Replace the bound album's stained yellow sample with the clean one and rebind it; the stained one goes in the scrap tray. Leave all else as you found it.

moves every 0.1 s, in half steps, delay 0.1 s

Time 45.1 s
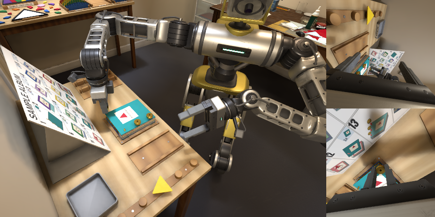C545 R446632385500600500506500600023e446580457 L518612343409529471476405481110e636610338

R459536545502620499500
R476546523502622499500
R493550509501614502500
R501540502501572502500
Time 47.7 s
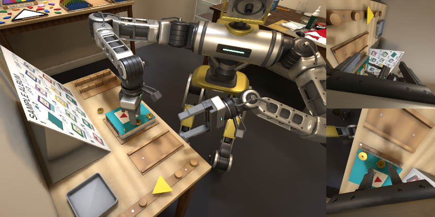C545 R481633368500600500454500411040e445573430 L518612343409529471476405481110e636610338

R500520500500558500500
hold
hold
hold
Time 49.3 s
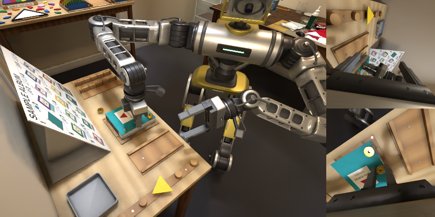C545 R481635368500600500558500419023e445574429 L518612343409529471476405481110e636610338

R500500500500378500500
R500500500499378498500e501496502
R500500500499378498500
R500500500500378500500
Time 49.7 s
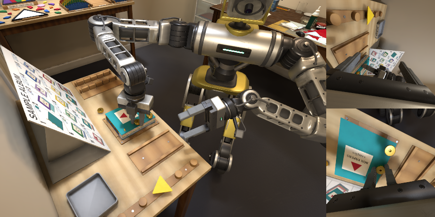C545 R481635367500600500600500495023e445574430 L518612343409529471476405481110e636610338

R500500500500378500500
R498500501500378500500
R498500501500378500500e500498500
R498500501500378500500
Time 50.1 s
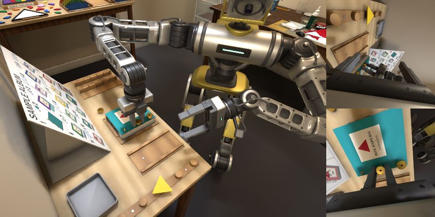C545 R481635368500600500566500575023e445575430 L518612343409529471476405481110e636610338

R498500501500378500500
R498500501500378500500
R498500501500378500500e501494502
R498500501500378500500
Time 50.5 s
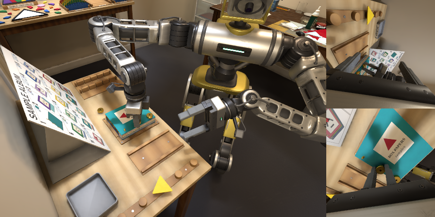C545 R481635368500600500483500599023e445574430 L518612343409529471476405481110e636610338

R498500501500378500500
R498500501500378500500
R498500501500378500500
R500500500500378500500
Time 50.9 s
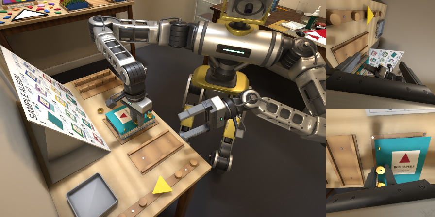C545 R481635368500600500412500548023e445575430 L518612343409529471476405481110e636610338

R500500500500378500500e500496500
R500500500500378500500
R500500500500404500510
R500500500500452500508
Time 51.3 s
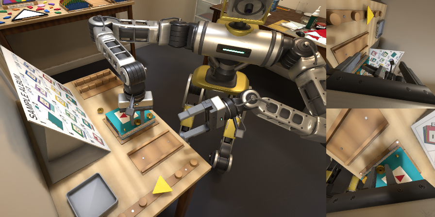C545 R481635368500600500405500468033e445575430 L518612343409529471476405481110e636610338

hold
hold
R500500500500528500500
R500500500500574500500
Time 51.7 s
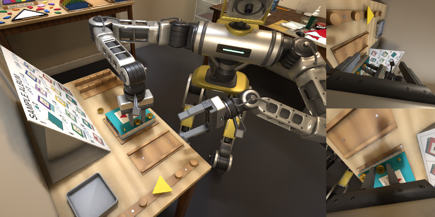C545 R481635368500600500405500470031e445575430 L518612343409529471476405481110e636610338

R500500500500608500500e500496500
R500500500500620500500
R500500500500622500500
R500502500500622500500
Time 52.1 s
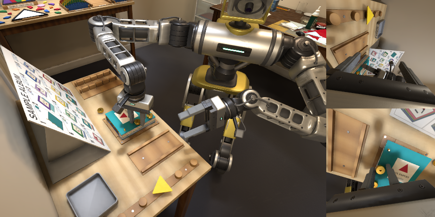C545 R481635368500600500414500550031e445575430 L518612343409529471476405481110e636610338

R500500500500622500500e501492502
R500498500500622500500
R499498498500622500500
R500500500500622500500
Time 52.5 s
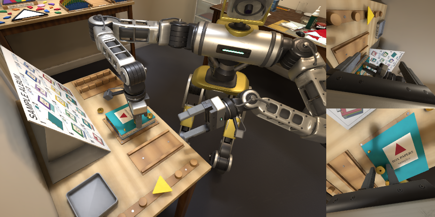C545 R481635368500600500485500599031e445574430 L518612343409529471476405481110e636610338

R500500500500622500500
R500500500500622500500e500496500
R500500500500622500500
R500500500500622500500
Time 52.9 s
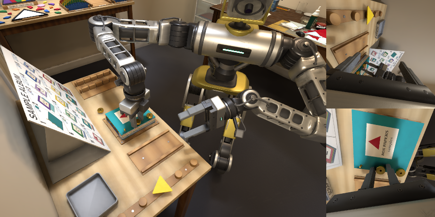C545 R481635368500600500568500573031e445574430 L518612343409529471476405481110e636610338

R500502500500622500500
R500500500500622500500e501494502
R500500500500622500500
R500498500501622502500
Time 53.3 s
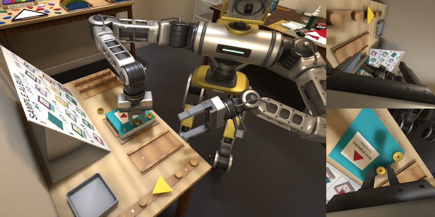C545 R481635368500600500600500492031e445574430 L518612343409529471476405481110e636610338

R500500500501622502500
R500500500500622500500
R500500500500622500500e500494500
R500500500500622500500
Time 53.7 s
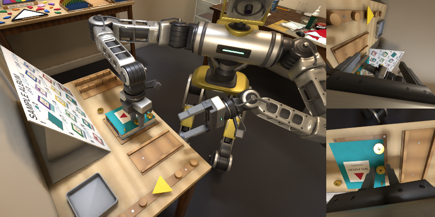C545 R481635368500600500556500417031e445574430 L518612343409529471476405481110e636610338

R502500499500622500500
R500502500500622500500
R500500500500622500500
R500500500500622500500e500494500
